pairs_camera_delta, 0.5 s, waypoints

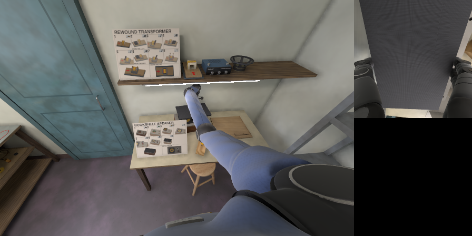R 160 -72 1250, -1 71 71, 20 69 -69, 152, tips 0 -104 169, 15 103 170, -15 103 170. Base. Head -20 44. Camera 1754, 0 -71 -70

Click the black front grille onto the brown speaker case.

position x=+18 y=-2 z=+12 rotation rx=+0.5 ry=+0.3 rz=-0.4 grip=-1 thumb thumb_x=+0 thumb_y=+14 thumb_z=+7 index index_x=+0 index_y=-11 index_z=+5 middle middle_x=+0 middle_y=-8 middle_z=+4 | base forward=+0 left=+0 turn_left=+0.0
